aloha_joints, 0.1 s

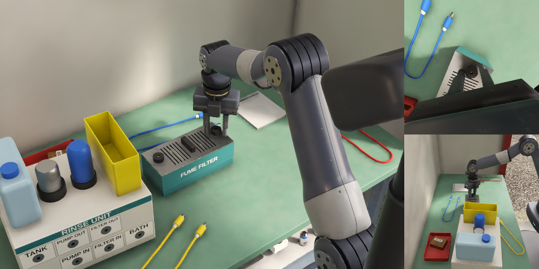R joints 15 45 68 0 68 37, 576 -139 97, 0 0 -100, -79 -61 0, 36. Torso joints 424. Base. Camera -229 624 1037, 57 -50 -65, -67 -75 0
[0.263, 0.784, 1.181, -0.002, 1.180, 0.648, 0.32, 0.424, 0.000, 0.000, 0.000]

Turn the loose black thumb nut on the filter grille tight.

[0.262, 0.786, 1.177, -0.005, 1.181, 0.174, 0.32, 0.424, 0.000, 0.000, 0.000]
